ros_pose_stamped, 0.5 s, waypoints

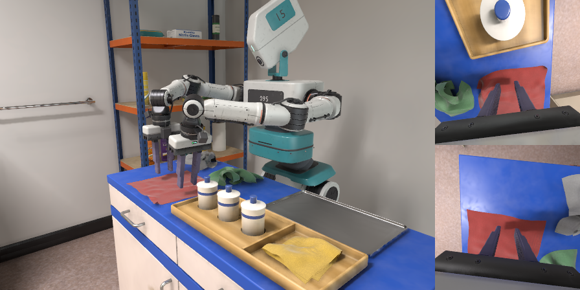R 592 -72 42, 0 0 -100, -100 6 0, 39. L 601 100 42, -1 -22 -97, 100 -6 0, 39. Base. Camera 1114 934 404, -59 -77 -24, -79 61 -1
right_pose: {position: {x: 0.5922, y: -0.0719, z: 0.0417}, orientation: {x: -0.687, y: 0.727, z: 0.000, w: 0.001}}
right_gripper: {position: 0.0392}
left_pose: {position: {x: 0.6009, y: 0.1001, z: 0.0417}, orientation: {x: 0.722, y: 0.683, z: -0.082, w: 0.077}}
left_gripper: {position: 0.0387}
base: {forward: 0.0000, left: 0.0000, turn_left: 0.000}

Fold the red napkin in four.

right_pose: {position: {x: 0.5932, y: -0.0724, z: 0.0140}, orientation: {x: -0.687, y: 0.727, z: 0.000, w: 0.001}}
left_pose: {position: {x: 0.6016, y: 0.0985, z: 0.0157}, orientation: {x: 0.721, y: 0.683, z: -0.086, w: 0.077}}
base: {forward: 0.0001, left: 0.0000, turn_left: 0.000}
